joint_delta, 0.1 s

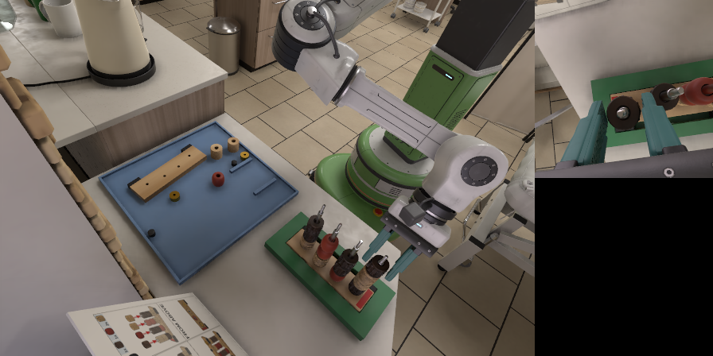R joints -7 77 -112 114 40 -87 -65, 668 426 877, 48 15 -87, 28 -96 0, 38. Torso joints 432. Base. Camera 1004 497 1366, -38 -52 -77, -88 47 11

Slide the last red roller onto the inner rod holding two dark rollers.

R500501503521501483512510 B500500500
